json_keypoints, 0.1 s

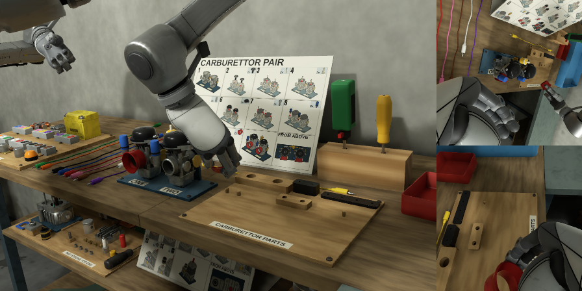R 550 -158 948, 56 35 -75, -17 -84 -52, 38, tips 14 25 134, 26 78 135, 7 78 135, -11 47 61. L 576 361 1159, -58 -80 18, -27 39 88, 22, tips 15 -31 134, 25 -69 136, 6 -70 135, -11 -70 131. Base. Camera -33 -636 1204, 74 60 -30, 61 -79 -8
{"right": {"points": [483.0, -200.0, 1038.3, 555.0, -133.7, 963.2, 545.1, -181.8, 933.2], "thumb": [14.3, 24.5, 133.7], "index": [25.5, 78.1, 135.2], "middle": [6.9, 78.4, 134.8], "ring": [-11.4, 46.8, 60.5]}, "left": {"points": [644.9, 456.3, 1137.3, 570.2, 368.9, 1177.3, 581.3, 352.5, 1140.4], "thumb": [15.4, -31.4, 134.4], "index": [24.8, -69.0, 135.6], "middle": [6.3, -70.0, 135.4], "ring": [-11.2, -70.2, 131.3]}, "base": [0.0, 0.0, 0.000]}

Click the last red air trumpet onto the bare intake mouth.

{"right": {"points": [464.6, -176.8, 1024.0, 547.7, -116.3, 958.6, 540.0, -149.4, 932.3], "thumb": [16.3, 63.5, 118.6], "index": [23.0, 54.9, 128.3], "middle": [6.2, 57.9, 127.0], "ring": [-11.6, 46.1, 60.6]}, "left": {"points": [645.0, 456.5, 1137.4, 570.3, 369.0, 1177.4, 581.5, 352.6, 1140.4], "thumb": [15.5, -31.8, 135.2], "index": [24.8, -69.2, 135.6], "ring": [-11.2, -70.5, 131.3]}}
